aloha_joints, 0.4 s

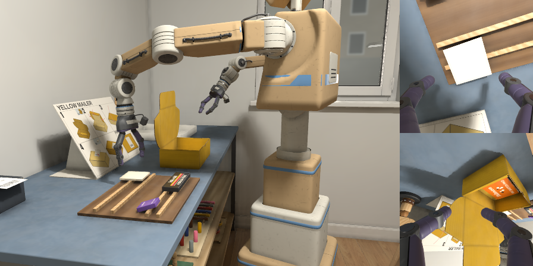R joints 83 47 -91 103 -43 -1 -10, 469 -140 190, 31 59 -75, -89 46 0, 44, tips 0 -30 146, 0 30 147. L joints 88 32 -113 49 -74 17 22, 457 402 87, -9 -2 -100, -6 100 -2, 96, tips 0 57 146, 0 -56 147. Torso joints 559. Base. Camera -266 1194 362, 49 -85 -18, -87 -50 -1
[1.541, 0.551, -1.975, 0.848, -1.300, 0.301, 0.387, 0.76, 0.000, 0.057, 0.146, 0.000, -0.056, 0.147, 1.440, 0.813, -1.582, 1.800, -0.754, -0.019, -0.167, 0.35, 0.000, -0.030, 0.146, 0.000, 0.030, 0.147, 0.559, 0.000, 0.000, 0.000]

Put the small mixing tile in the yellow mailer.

[1.520, 0.413, -2.167, 0.555, -1.252, 0.536, 0.507, 0.76, 0.000, 0.057, 0.146, 0.000, -0.056, 0.147, 1.442, 0.814, -1.581, 1.802, -0.756, -0.018, -0.165, 0.35, 0.000, -0.031, 0.146, 0.000, 0.030, 0.146, 0.558, 0.000, 0.000, 0.000]
